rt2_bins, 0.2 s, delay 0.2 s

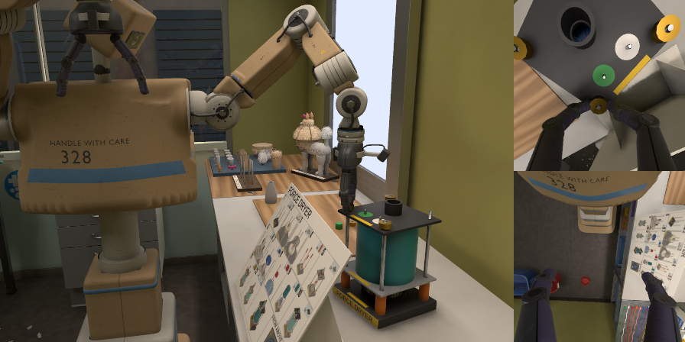R 282 46 524, 0 0 -100, 0 100 0, 126, tips 0 -74 146, 0 74 147. L 234 553 240, 0 0 -100, 83 -56 0, 18, tips 0 16 145, 0 -18 146. Base. Camera 1141 190 576, -95 16 -26, 17 99 -2

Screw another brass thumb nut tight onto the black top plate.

0 128 128 128 128 128 128 0 128 128 128 128 128 128 128 128 128 128 128 68 250 128 128 128 128 128 128 128 128 128
